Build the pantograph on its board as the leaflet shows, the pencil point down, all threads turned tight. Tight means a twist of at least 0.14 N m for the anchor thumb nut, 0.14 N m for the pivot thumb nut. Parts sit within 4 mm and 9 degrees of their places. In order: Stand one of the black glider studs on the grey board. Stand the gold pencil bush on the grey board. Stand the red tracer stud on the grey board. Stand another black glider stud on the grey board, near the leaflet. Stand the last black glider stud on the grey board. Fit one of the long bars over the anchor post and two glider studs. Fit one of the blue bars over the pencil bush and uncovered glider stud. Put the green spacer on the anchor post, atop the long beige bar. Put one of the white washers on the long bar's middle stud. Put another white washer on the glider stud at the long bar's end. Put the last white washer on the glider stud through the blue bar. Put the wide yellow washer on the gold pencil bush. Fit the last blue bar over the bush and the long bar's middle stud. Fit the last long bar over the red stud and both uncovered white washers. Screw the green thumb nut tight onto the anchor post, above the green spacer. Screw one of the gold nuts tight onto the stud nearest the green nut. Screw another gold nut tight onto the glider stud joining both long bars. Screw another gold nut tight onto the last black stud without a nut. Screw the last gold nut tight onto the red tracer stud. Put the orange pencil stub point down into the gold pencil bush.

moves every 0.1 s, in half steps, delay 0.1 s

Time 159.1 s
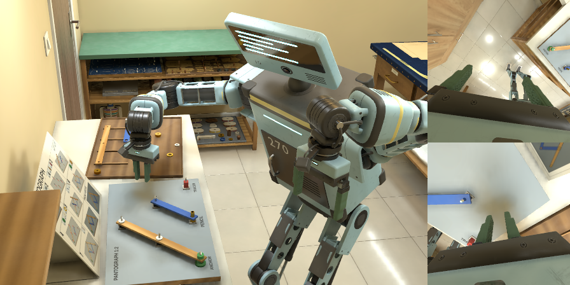C529 R439753640499600498409500541026e456707716 L553678494500600499441501580110e622641524

R534500629501544498500
R532500629502546499500
R532500629502546499500
R533500627500544500500
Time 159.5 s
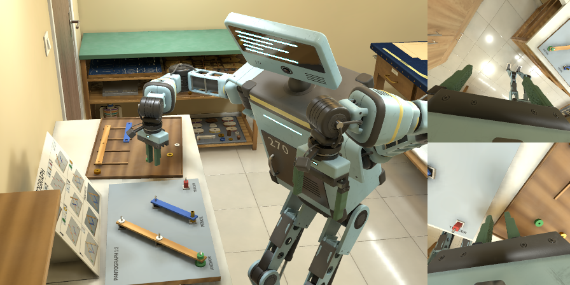C529 R447753668500600499428501569026e470699743 L553678494500600499441501580110e622641524

R533500627500544500500
R533500627501542498500e614436570
R532498629501538498500e619442557
R533500627500536500500e619446542
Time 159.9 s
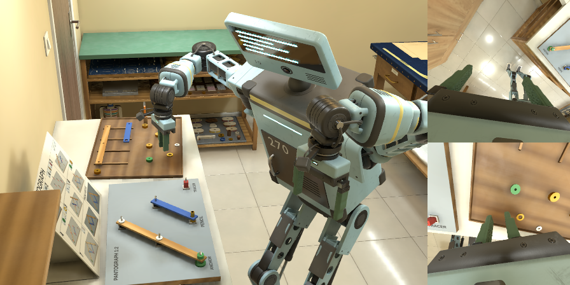C529 R453754692499600499451501587026e494684761 L553678494500600499441501580110e622641524

R531504624502532501500e611450527
R529512615501528498500e595462517
R525526594501522498500e566478509
R517536569502516501500
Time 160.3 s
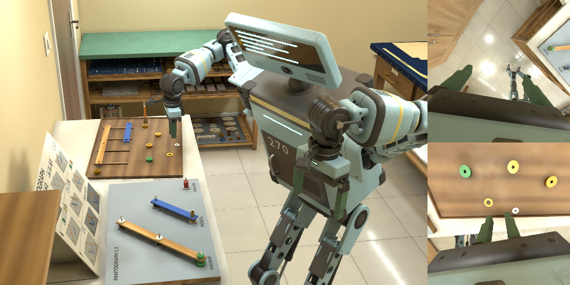C529 R460755722500600499477501597026e518674768 L554678494500600499441501580110e622641524

R508540539502510501500
R504534516500506500500
R501518504
R500506500
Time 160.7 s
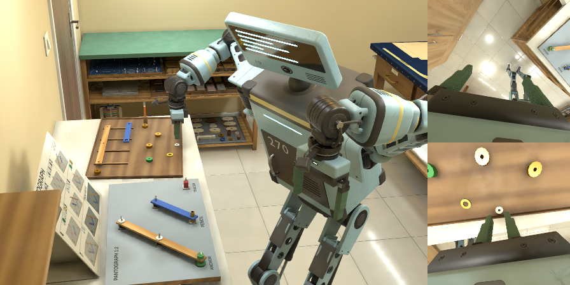C529 R463762732500600499486501599026e522673769 L553678494500600499441501580110e622641524

hold
hold
hold
hold
R498514499
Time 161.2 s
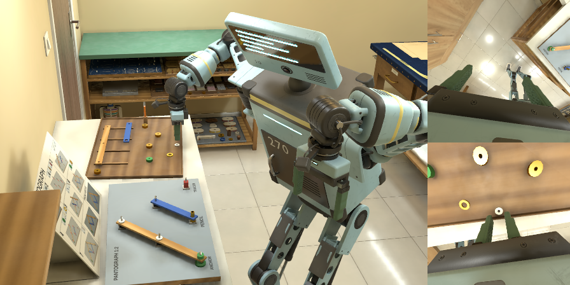C529 R463764732500600499486501599026e522673769 L553678494500600499441501580110e622641524

R498528499
R500534500
R499530502
R500522500
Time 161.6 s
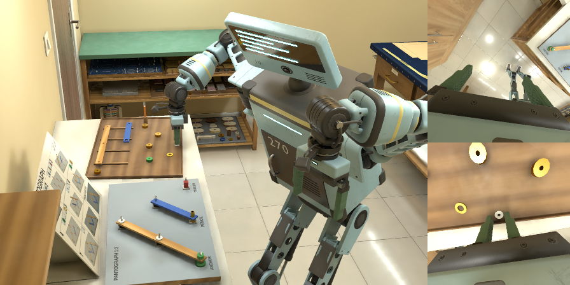C529 R462769732500600499486501599026e519674768 L553678494500600499441501580110e622641524

R500516500
hold
hold
R500500500500500500488
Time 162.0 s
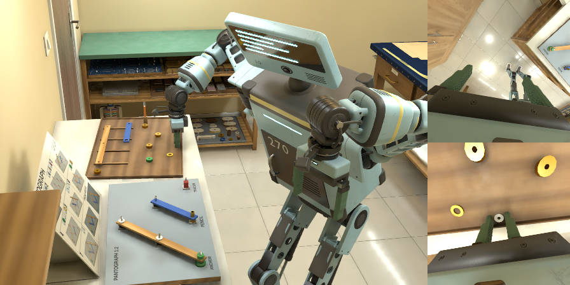C529 R462772732500600499486501599026e517675768 L553678494500600499441501580110e622641524

hold
hold
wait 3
R501476498e514500502
R500450494e524494502
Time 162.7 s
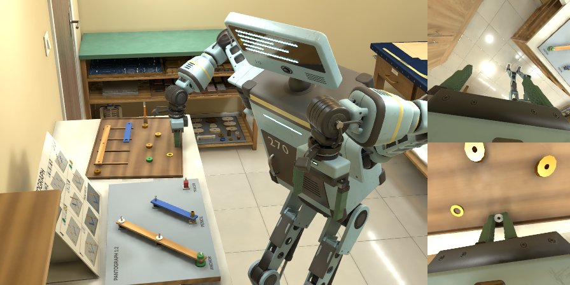C529 R462772732500600499486501599018e517675768 L553678494500600499441501580110e622641524

R498424477e519488499
R496410453e507490498
R491418423e478502496
R488434397e442516491
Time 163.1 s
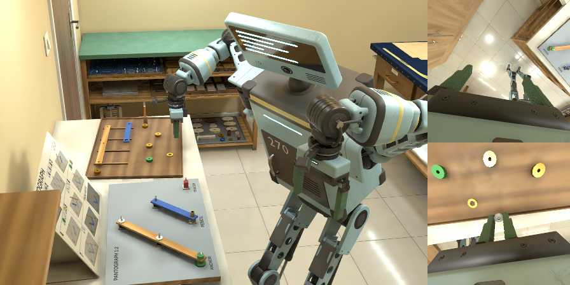C529 R462759729499600499486501599018e521673768 L554678494500600499441501580110e622641524

R487454379e411530485
R487472370e387546472
R485486368
R486494366500502500500
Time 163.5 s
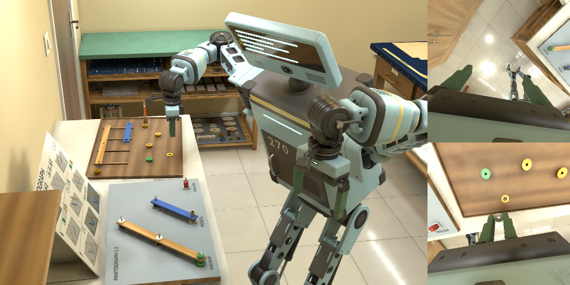C529 R460746706500600499486501599018e504679765 L553678494500600499441501580110e622641524

R486498366
R485500368
R485502368
R486502366
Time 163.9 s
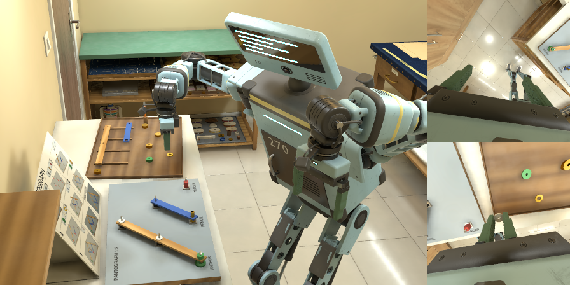C529 R457745677500600500487500599018e476695749 L553678494501600499441501580110e622641524

R486500366e419552369
R487500368498500499500
R487500370
R489502377e462504378
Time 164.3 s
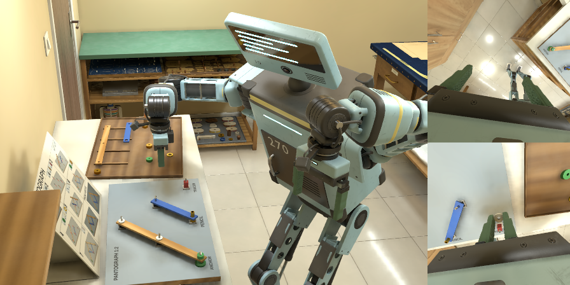C529 R454745648500600500487500599018e458707721 L553678494501600499441501580110e622641524

R490506396e475492400
R491510417e486498422
R495520449
R497524474
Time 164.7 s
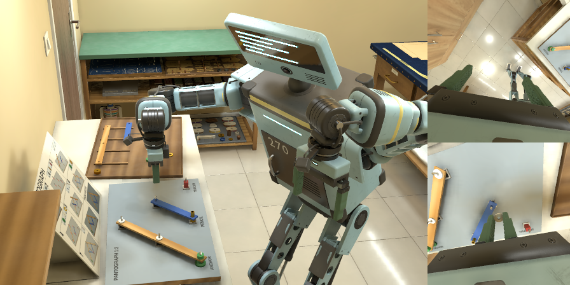C529 R451746622501600500487500599018e452708698 L553678494500600499441501580110e622641524

R498516491
hold
hold
hold
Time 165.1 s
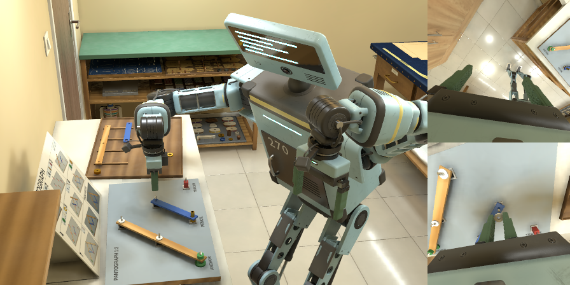C529 R451749618500600499487501599018e452709695 L553678494500600499441501580110e622641524

R500516500
R500532500
R500534500
R500528500
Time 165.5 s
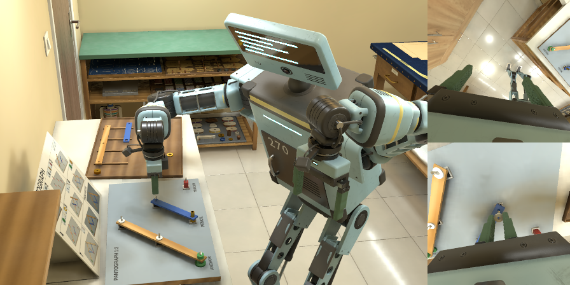C529 R451753618501600499487501599018e452711695 L553678494500600499441501580110e622641524

R500522500
R500516500
R500508500
hold
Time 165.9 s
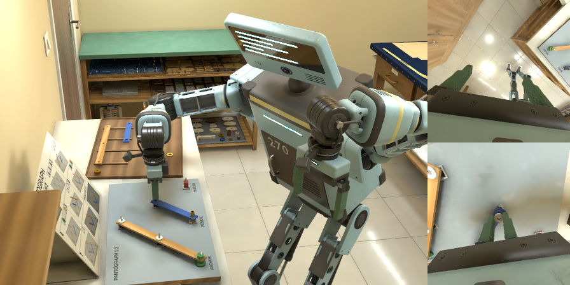C529 R451758618501600499487501599018e453713696 L553678494500600499441501580110e622641524

hold
R501504498514500502500
R501506496528500503500e495484447
R502506494526500505500
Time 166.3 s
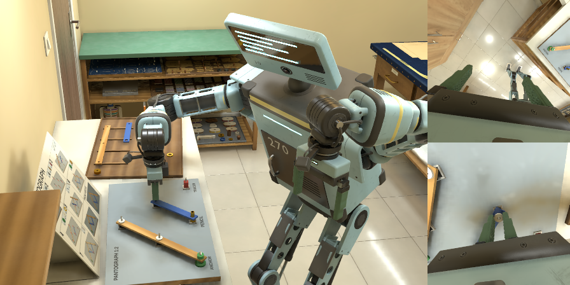C529 R451758619500600503487497599018e453713694 L553678494500600499441501580110e622641524

R499506498514500504500e497482474
R499512502498500499500
R499508504486500498500
R499510504478500496500
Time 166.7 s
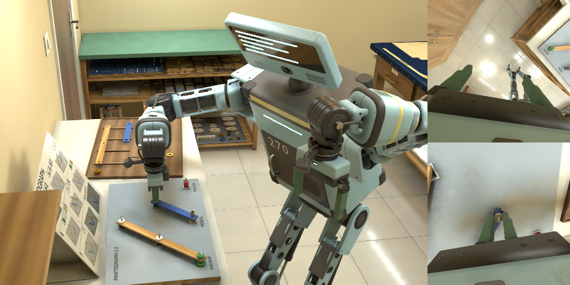C529 R451760618498599514487486598018e452710688 L553679494501600499441501580110e622641524

R499510502476500496500
R499506502486500498500
hold
hold
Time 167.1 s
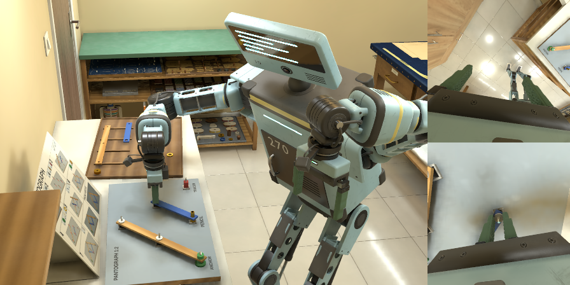C529 R451762618500600500487500599018e453712696 L553678494500600499441501580110e622641524

R500500500500502500511
hold
R500500500500500500500
hold
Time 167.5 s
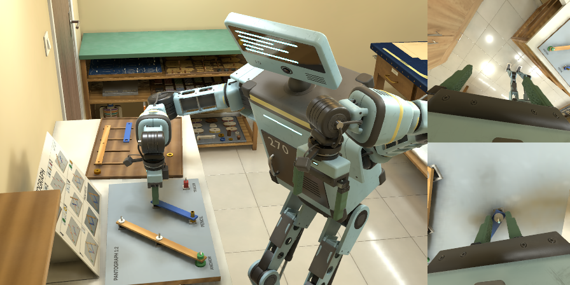C529 R451762618500600500488500599029e453712696 L553678494500600499441501580110e622641524

hold
hold
R501476502
R501454511500500500508
R502456548500498500500
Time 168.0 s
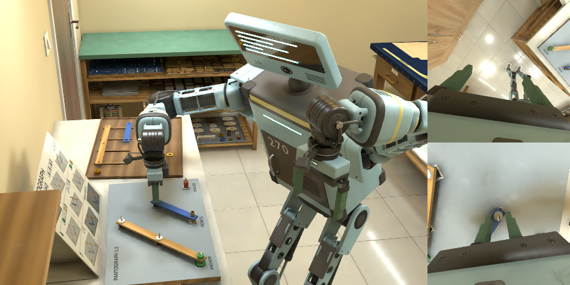C529 R451758619500600499487501599029e452711696 L553678494500600499441501580110e622641524

R506472593500494500500
R509486622500490500500
R508496633501488498500e538472628
R510500635501484498500e553464634
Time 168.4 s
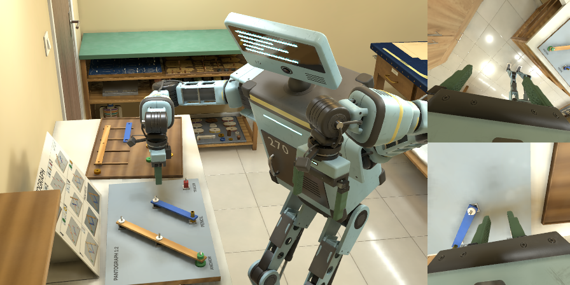C529 R452753640500600499482501598037e455707713 L553678494500600499441501581110e622641524

R510500635500482500500
R510500635500480500500
R510500635501480498500
R508500634501480498500
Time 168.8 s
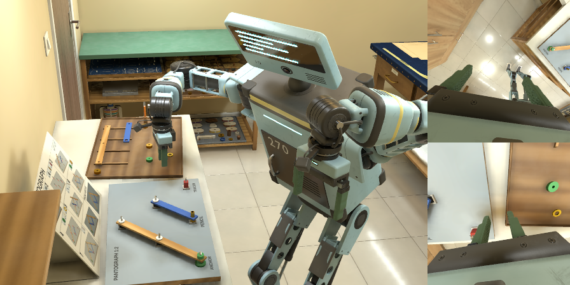C529 R454753669500600499469501595037e470699742 L553678494500600499441501580110e622641524

R508502634502482501500
R509504631502482501500e615446574
R508510624500484500500e605454551
R506524603500486500500e582466534
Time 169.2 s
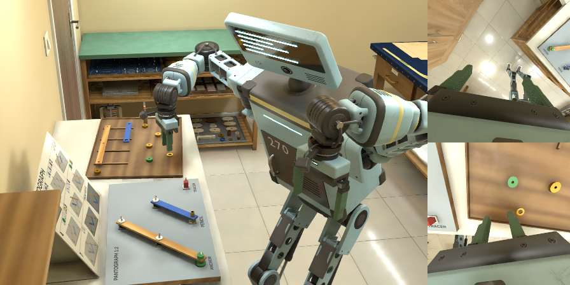C529 R456754697500600499456501590037e493686761 L553678494500600499441501580110e622641524

R505538576502488501500
R501540542
R500534516500498500500
R501520504500498500500
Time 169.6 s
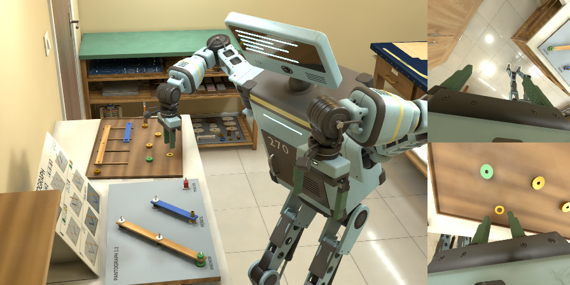C529 R457762711500600499450501587037e506681766 L553678494500600499441501580110e622641524

hold
hold
hold
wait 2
R499500498
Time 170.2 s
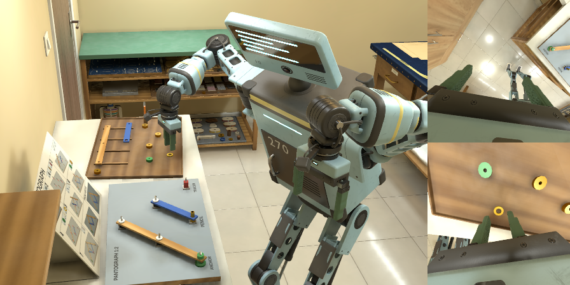C529 R457763712500600499449501586037e505681766 L553678494500600499441501580110e622641524

hold
hold
hold
R500514500
R500528500
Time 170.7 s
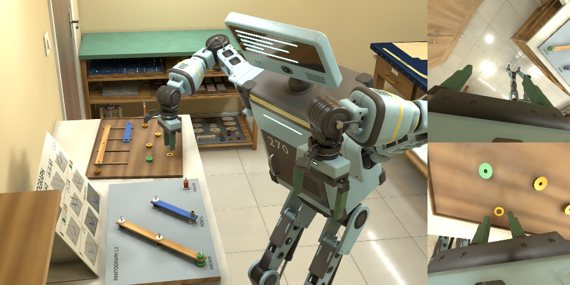C529 R457763711500600499449501586037e505681766 L553678494500600499441501580110e622641524

R499534502
R499532502
R500524500
R500516500
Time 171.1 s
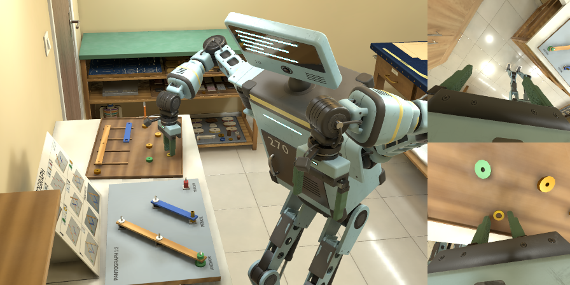C529 R456770712500600499449501586037e503682765 L553678494500600499441501580110e622641524

hold
R500502500
R500500500500500500482
hold
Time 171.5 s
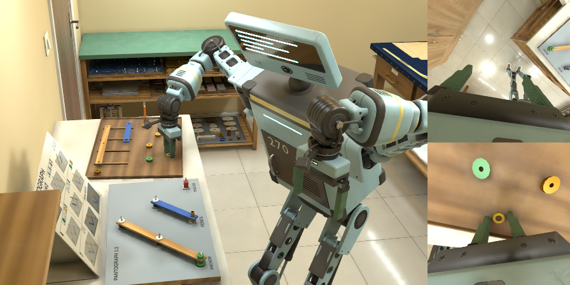C529 R456772711500600499449501586037e502682765 L553678494500600499441501580110e622641524

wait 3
R500500500500500500496
hold
hold
R501478498
R501452496
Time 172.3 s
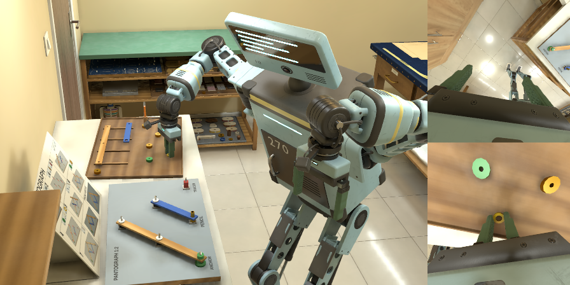C529 R456772711500600499449501586022e502682765 L553678494500600499441501580110e622641524

R503424490e525496509
R502408476e517502507
R506408448e488510497
R509420420
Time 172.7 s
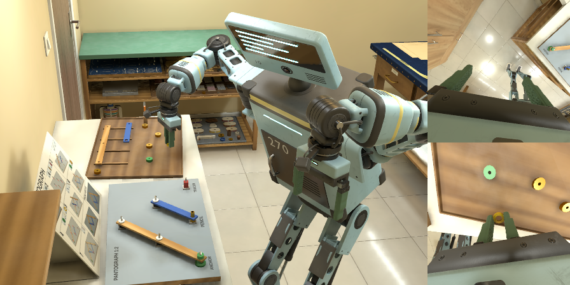C529 R457760710499600499449501586022e506681766 L553678494500600499441501580110e622641524

R509450395
R512478379
R517494372
R521500373
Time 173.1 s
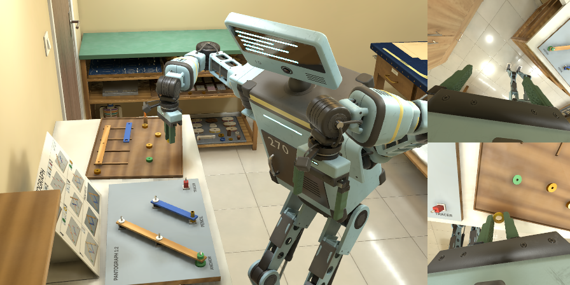C529 R459745692500600499449500586022e490687759 L553678494500600499441501580110e622641524

R525502374500502500500
R527500375e400550385
R529500375
R531500376
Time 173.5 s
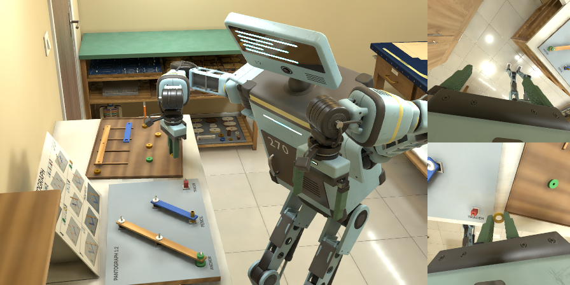C529 R465745661500600500450500587022e467699738 L553678494501600499441501580110e622641524

R532500378
R532500378498500499500
R535500377e470508364
R535500377e479486368
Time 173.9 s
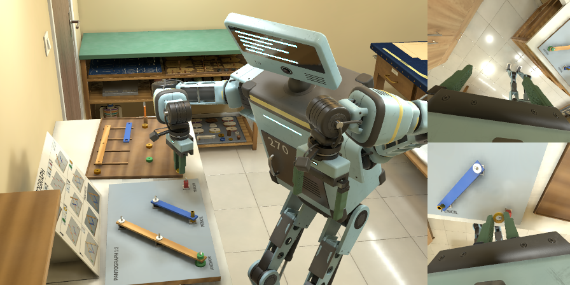C529 R471745634500600500450500587022e453707708 L553678494501600499441501580110e622641524

R533500383e492486374
R531502390e504496383
R527506406
R521512427
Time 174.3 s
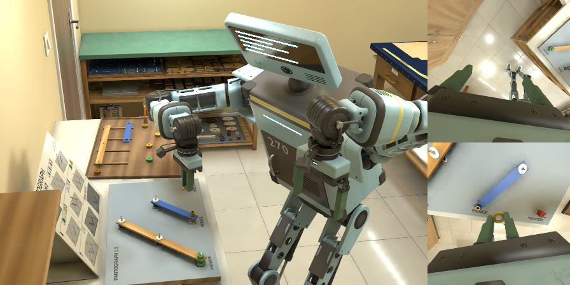C529 R479745609500600500450500587022e451705680 L553678494500600499441501580110e622641524

R512520456
R506524479
R502516492
hold
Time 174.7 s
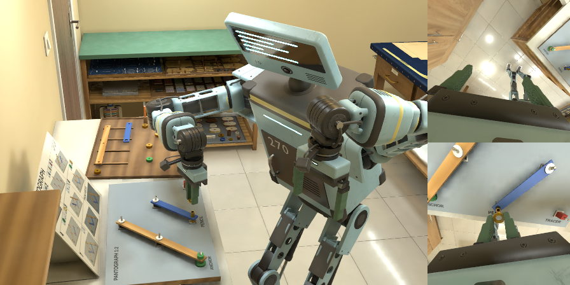C529 R482748598500600500450500587022e454707669 L553678494501600499441501580110e622641524

hold
hold
hold
R499518502
R499534502
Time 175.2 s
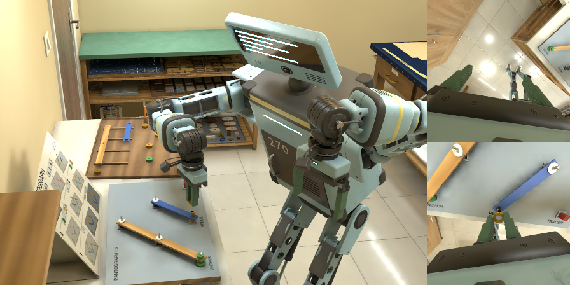C529 R482749597500600499450501587022e454707669 L553678494500600499441501580110e622641524

R500538500
R500532500
R498524499
R498518499
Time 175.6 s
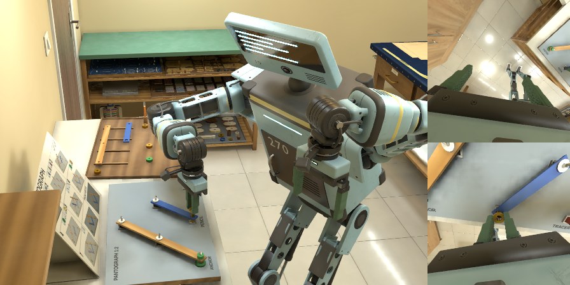C529 R482757598500600499450501587022e454711670 L553678494500600499441501580110e622641524

R500510500
hold
hold
R500506500
R500514500
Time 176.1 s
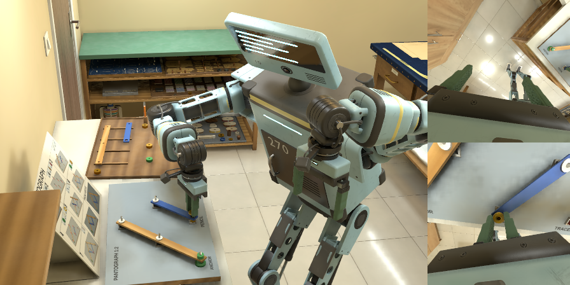C529 R482759598500600499450501587022e454712670 L553678494500600499441501580110e622641524

R500516500
R500510500500500500511
R500506500
hold
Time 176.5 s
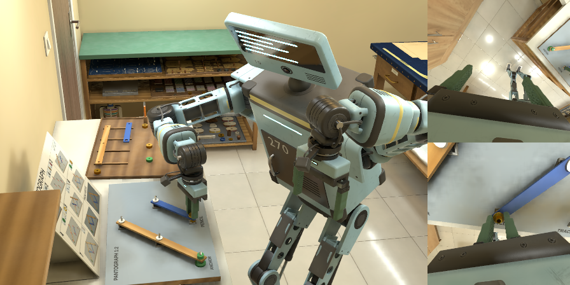C529 R482761597500600499450501587023e455714670 L553678494500600499441501580110e622641524

hold
hold
hold
R499478504
R494458515500500500503
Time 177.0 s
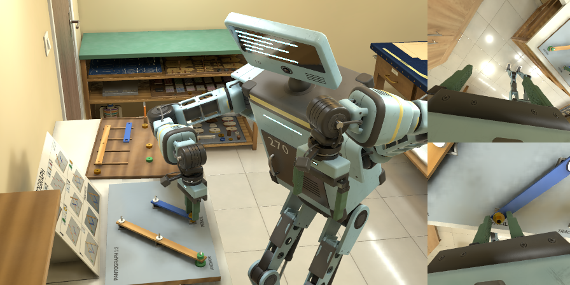C529 R482761598500600499450501587033e455714670 L553678494500600499441501580110e622641524

R477462546500498500500e486474546
R464478581500494500500e483478587
R453492606500490500500e488486615
R449498615501486498500e497488628
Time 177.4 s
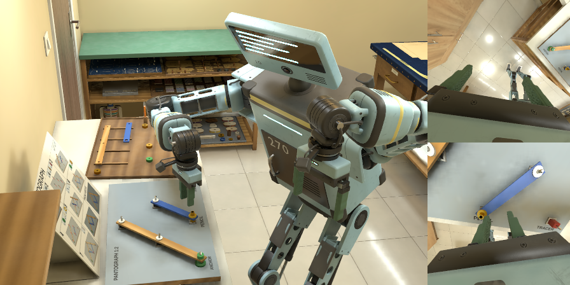C529 R476754610500600499448501585036e452710680 L553678494500600499441501580110e622641524

R448500617502484499500e508486633
R446500618502482501500e521482632
R446500618500478500500e532476629
R448500617500476500500
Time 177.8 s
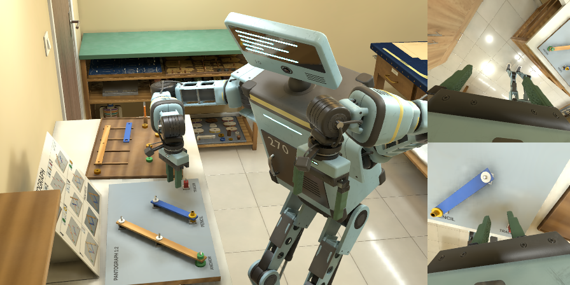C529 R464755636500600499437501578036e454706709 L553678494500600499441501580110e623641524

R446500616502474501500
R446500616502472501500
R446500618500470500500
R448500619500470500500
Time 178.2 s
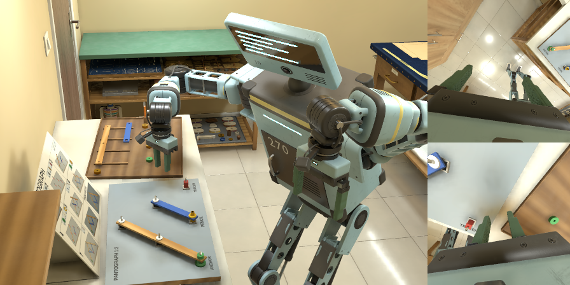C529 R453755661500600499423501564036e465701735 L553678494500600499441501580110e622641524

R448500619502470501500
R446500616502468501500
R446500616500468500500
R446500616500468500500
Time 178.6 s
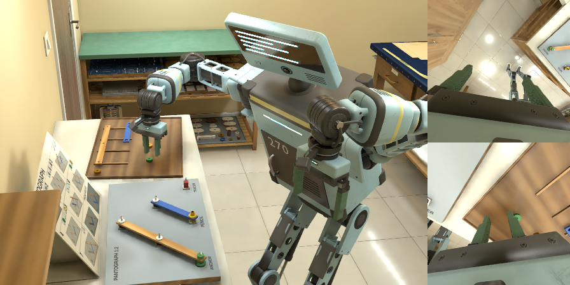C529 R441755687500600499410501544036e479694752 L553678494500600499441501580110e622641524

R446500616500468500500
R446500616502470501500e535492524
R448500619501472502500
R446500616499474502500
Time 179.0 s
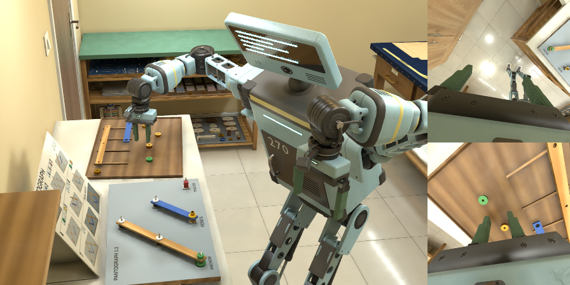C529 R429755712500600499403500523036e489689759 L553678494500600499441501580110e622641524

R448500617500474500500
R446500616502476501500
R447502612502480501500
R451506605502482501500
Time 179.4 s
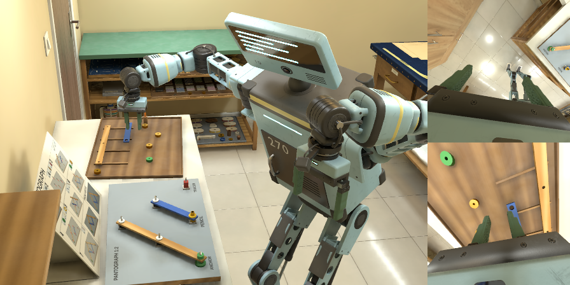C529 R417755738500600499400500505036e491688760 L553678494500600499441501580110e622641524

R460516587502486501500
R468528566501490502500
R480532538499494502500
R492530514500496500500
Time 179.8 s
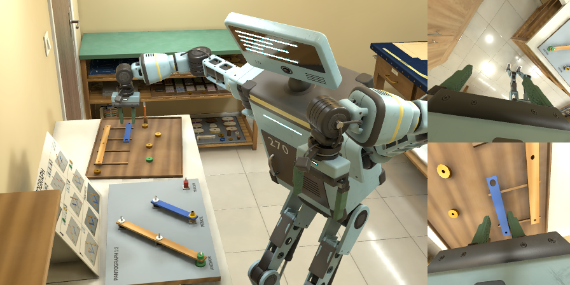C529 R409759755500600499400500496036e487691757 L553678494500600499441501580110e622641524

R498518501
hold
R500500500
hold
hold
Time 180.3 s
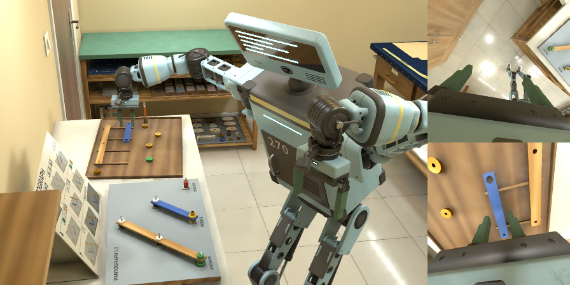C529 R409762756500600499400500495036e485692756 L553678494500600499441501580110e622641524

hold
R501514498
R501528498
R500534500
R499532502
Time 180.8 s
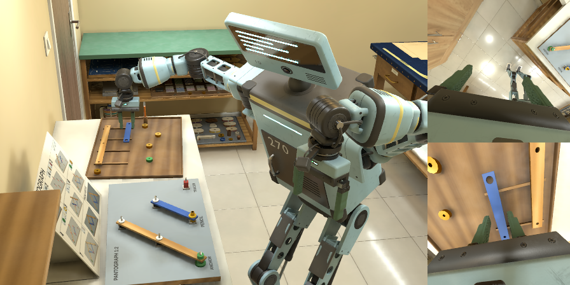C529 R409765756500600499400500495036e484692756 L553678494500600499441501580110e622641524

R500524500
R500516500
R500508500
hold
